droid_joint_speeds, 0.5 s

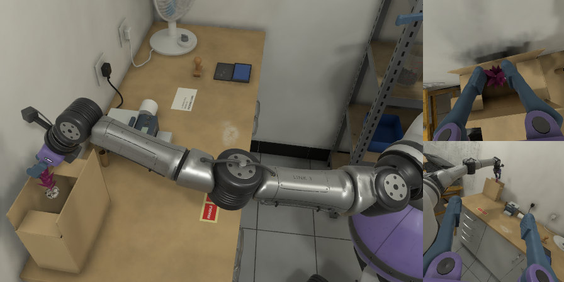R joints 59 37 0 140 -74 69 14, 282 -114 428, 18 98 -7, 98 -18 4, 100. L joints -61 120 68 27 -94 64 10, 544 832 281, 46 46 -76, 71 -70 0, 28. Torso joints 181. Camera -149 852 965, 56 -40 -72, -58 -81 1

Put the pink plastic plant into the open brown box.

[-0.01, 0.00, 0.00, 0.00, 0.00, 0.00, 0.00, 0.00, -0.20, 0.12, -1.01, -0.18, 1.18, -0.39, -0.16, 0.75, 0.001]
